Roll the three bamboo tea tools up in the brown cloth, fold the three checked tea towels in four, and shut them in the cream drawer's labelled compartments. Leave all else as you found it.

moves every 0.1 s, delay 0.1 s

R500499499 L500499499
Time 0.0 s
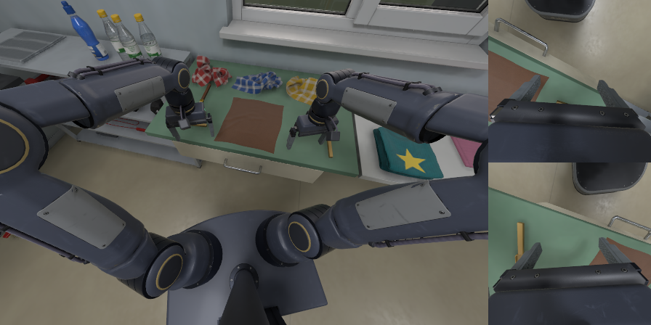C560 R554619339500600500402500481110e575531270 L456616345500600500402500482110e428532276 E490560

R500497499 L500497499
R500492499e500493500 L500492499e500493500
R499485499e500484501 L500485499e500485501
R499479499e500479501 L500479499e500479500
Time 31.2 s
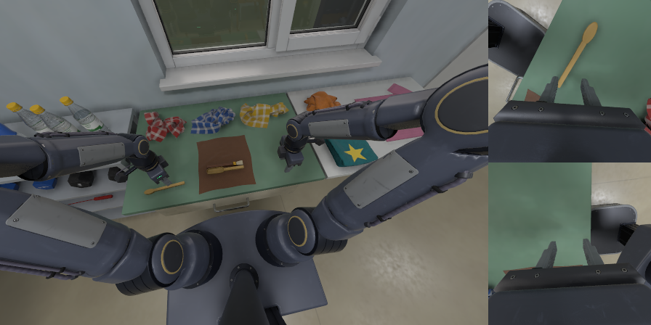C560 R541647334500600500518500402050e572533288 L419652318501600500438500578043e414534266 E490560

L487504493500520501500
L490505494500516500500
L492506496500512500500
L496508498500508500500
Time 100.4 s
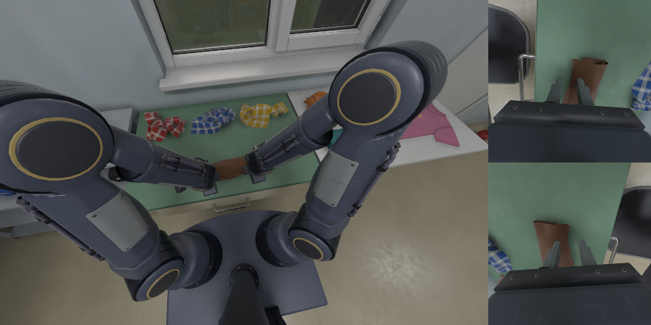C560 R507656331490595531528533410041e542531296 L464657320489594533471466589030e449531277 E490560

R504486503490500496509 L483491501493499497500
R504486503490500496500 L477490502493498498500
R503487503491500497509 L474489503493498498506
R501488504492500498500 L472489503494498498500
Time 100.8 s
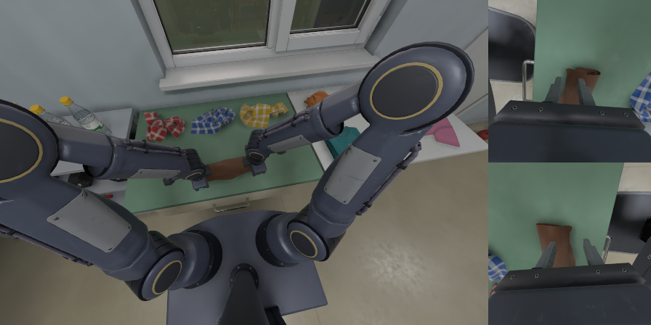C560 R508651333496598518530518406058e553532298 L455653321493597522467477592035e435531274 E490560

R500491505493500498508 L471489503494498498500
R499493506494500498500 L468488503493498498500
R498494506496500499508 L468489503494497498500
R497495507497500500500 L468489503494497498500
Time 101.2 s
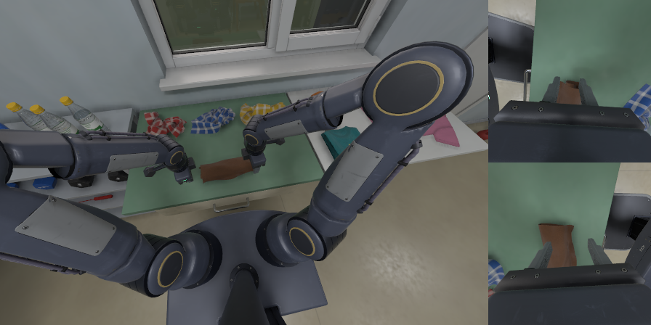C560 R508647336499600508530508405075e555533300 L442648322496599512463487592036e423531268 E490560

R496495508497500500508 L470489504495497498500
R495496509497500499500 L472490504496498499500
R496496509497500499508 L474492503496498499500
R496496508497500500500 L477493502496498499500
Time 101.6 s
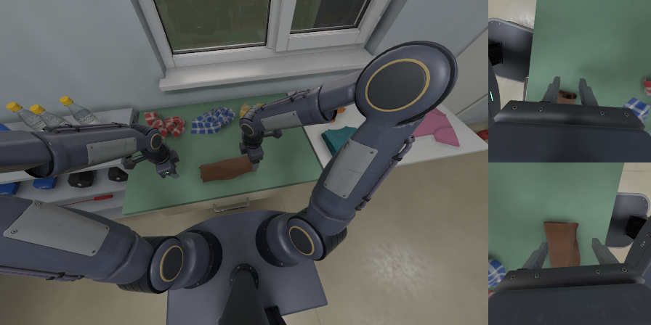C560 R506645340500600503530503405091e555534303 L430644324498600505459495591036e419532265 E490560

R496497506498500500508 L481493501497498499500
R497498505 L486495501498499500500
R499498503 L491497500498499500500
R500499501 L496498500
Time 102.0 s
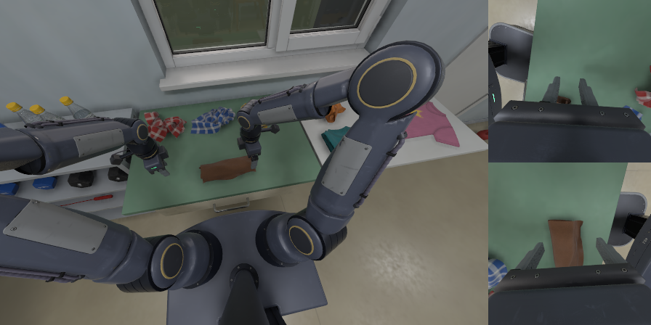C560 R505644343500600501530501405100e554536306 L422642325500600501457499590036e417533264 E490560

hold
hold
R494502499
R487504498
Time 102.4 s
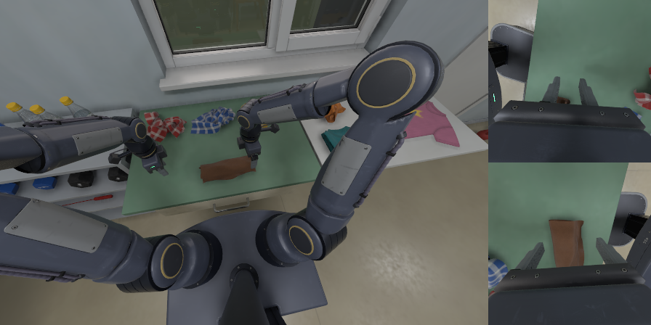C560 R504644343500600501530501405100e553536306 L421642325500600500457500590036e417533265 E490560

R479506498499501500500
R475507498500502500500
R472509498500502500500
R470509498500502500497
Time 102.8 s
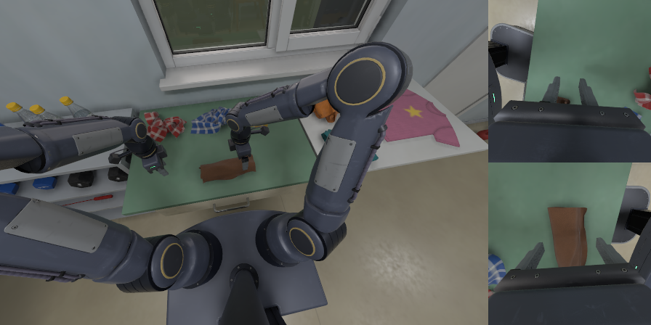C560 R495647342500600500528500404100e547538310 L421642325500600500457500590036e417533265 E490560

R471510498500502500500
R474511497
R480511498500501500500
R485511498
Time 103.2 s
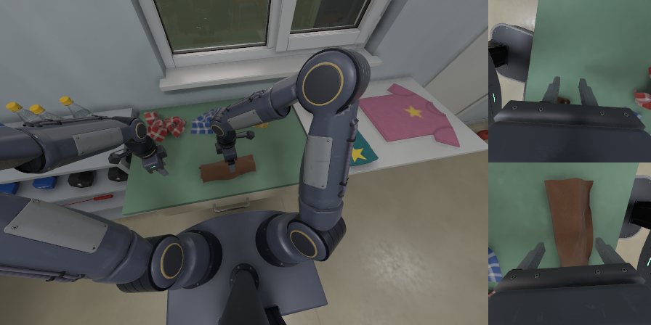C560 R483652341501600500526500403097e537541315 L421642325500600500457500590036e417533265 E490560

R491511498501501501500
R494513498
R496514499
R497516499
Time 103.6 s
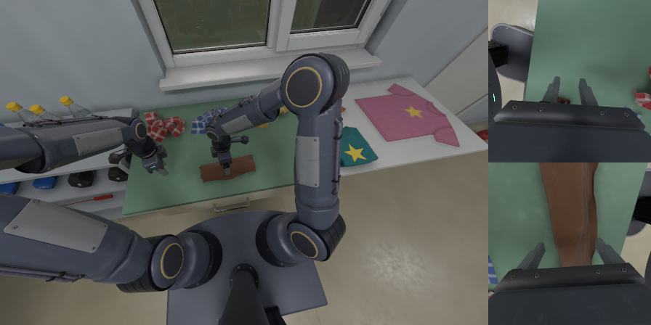C560 R479658341500600500525500403097e531544317 L421642325500600500457500590036e417533265 E490560

R498515499
R499513499
R499510499
R499507499
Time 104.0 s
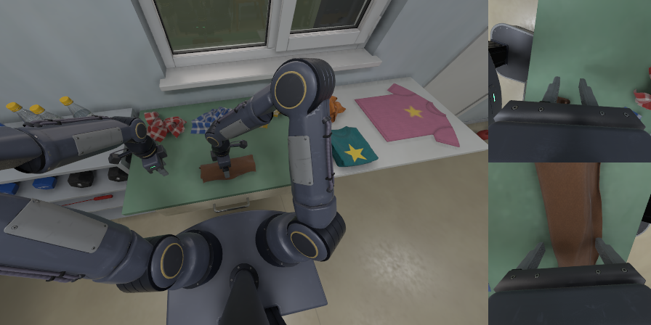C560 R477664341500600500525500403097e527547320 L421642325500600500457500590036e417533265 E490560

hold
hold
R501499500500500500497
hold
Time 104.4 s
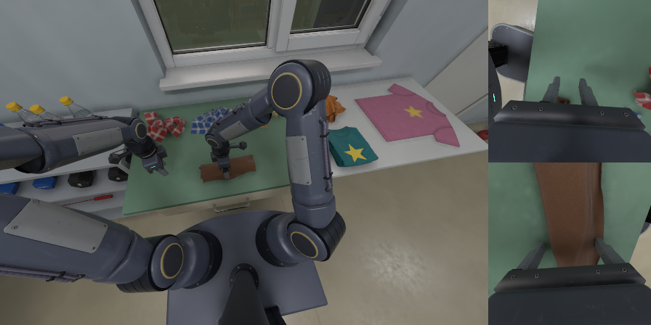C560 R477665341500600500525500403097e526548320 L421642325500600500457500590036e417533265 E490560

hold
hold
R501500499500500500497
R501500499500500500497
